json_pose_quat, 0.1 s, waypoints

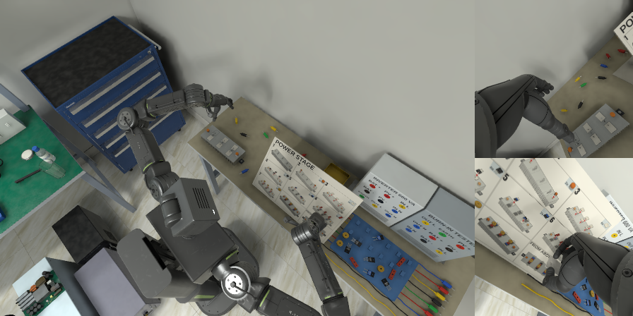R 418 -231 146, 0 0 -100, 100 5 0, 11, tips 14 22 91, 15 55 91, 6 38 55, -9 35 49, -18 35 44. L 448 330 313, 0 0 -100, -100 0 0, 81, tips 13 10 103, 18 -89 104, 3 -90 105, -11 -90 102, -24 -88 86. Base. Camera 79 -279 1211, 26 39 -88, 75 -65 -7
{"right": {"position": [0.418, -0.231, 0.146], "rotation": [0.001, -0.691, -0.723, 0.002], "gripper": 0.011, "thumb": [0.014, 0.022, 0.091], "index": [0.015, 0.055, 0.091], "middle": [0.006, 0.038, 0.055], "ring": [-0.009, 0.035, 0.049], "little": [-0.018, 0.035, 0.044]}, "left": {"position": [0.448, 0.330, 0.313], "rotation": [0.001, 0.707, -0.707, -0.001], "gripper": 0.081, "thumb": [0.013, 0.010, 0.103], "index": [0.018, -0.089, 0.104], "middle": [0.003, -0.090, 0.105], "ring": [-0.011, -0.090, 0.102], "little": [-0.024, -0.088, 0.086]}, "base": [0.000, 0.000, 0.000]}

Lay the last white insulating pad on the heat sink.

{"right": {"rotation": [0.001, -0.691, -0.723, 0.003], "gripper": 0.000, "thumb": [0.015, 0.026, 0.089], "index": [0.015, 0.050, 0.090], "middle": [0.006, 0.037, 0.055], "ring": [-0.008, 0.034, 0.049], "little": [-0.018, 0.034, 0.044]}, "left": {"rotation": [0.001, 0.707, -0.707, 0.000]}, "base": [-0.002, 0.061, -0.014]}
